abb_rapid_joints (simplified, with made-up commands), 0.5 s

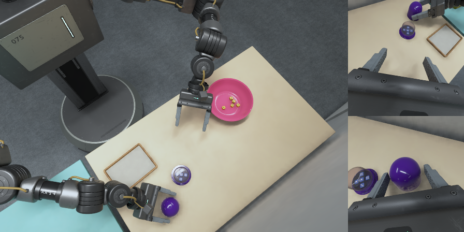R joints 74 14 -85 65 -29 -18 -95, 761 -3 27, 63 49 -60, 61 -79 0, 81. L joints 57 53 -48 110 -58 -11 -98, 593 227 108, 51 -59 -63, -76 -65 -1, 86. Torso joints 645. Base. Camera 764 10 957, -26 21 -94, 62 79 1
T_ROB_R: MoveAbsJ [73.5,14.0,-85.0,65.1,-28.5,-18.0,-95.1], v10, fine, tool0;
T_ROB_R: g_MoveTo 81.4;
T_ROB_L: MoveAbsJ [57.4,52.9,-48.2,110.4,-58.3,-10.6,-98.2], v10, fine, tool0;
T_ROB_L: g_MoveTo 86.4;
Set_torso [644.7];
Set_base [0.0,0.0,0.0];

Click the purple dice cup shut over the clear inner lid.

T_ROB_R: MoveAbsJ [73.3,13.9,-85.2,64.7,-28.1,-17.8,-95.4], v10, fine, tool0;
T_ROB_R: g_MoveTo 41.4;
Set_base [0.1,0.0,0.0];
